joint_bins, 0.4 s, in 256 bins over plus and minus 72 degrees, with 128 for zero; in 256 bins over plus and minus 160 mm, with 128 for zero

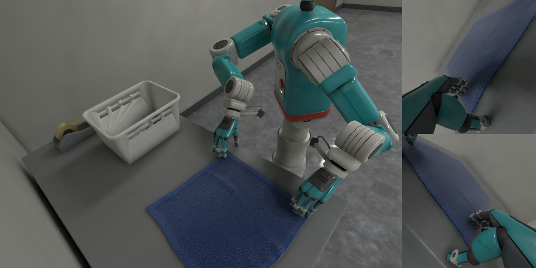R joints 78 -9 -95 92 -139 58 -114, 260 202 13, -5 17 -98, 66 75 10, 52, tips 10 0 82, 14 62 82, 3 62 83, -8 62 80, -19 62 71. L joints -36 13 76 136 59 -83 -4, 122 376 14, 8 -2 -100, -86 -51 -6, 48, tips 10 -2 82, 14 -60 83, 2 -60 82, -8 -60 80, -18 -59 72. Torso joints 412. Camera 301 655 476, 5 -75 -65, -99 3 -11

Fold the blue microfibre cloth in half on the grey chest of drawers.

125 128 130 128 126 129 126 182 128 131 128 128 122 129 128 124 128 128 123 128 128 124 129 128 128 127 127 127 129 127 165 128 123 128 128 131 128 128 133 128 128 133 128 128 131 128 128
